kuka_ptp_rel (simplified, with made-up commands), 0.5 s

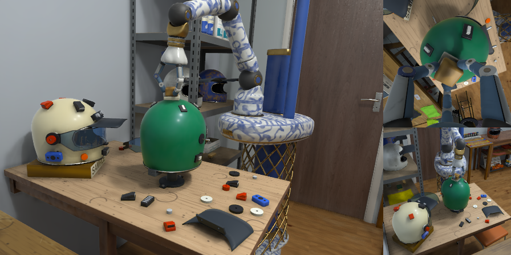R joints 8 26 23 87 -17 70 -123, 546 52 356, 2 -10 -99, -79 61 -8, 43, tips 0 -25 145, 27 15 145, -28 16 145. Torso joints 588. Base. Camera 1078 852 429, -61 -77 -21, -79 61 5

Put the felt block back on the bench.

PTP_REL {A1 -1.62, A2 -9.40, A3 -0.28, A4 14.21, A5 -3.41, A6 -11.46, A7 6.57}
GRIP(28.0)
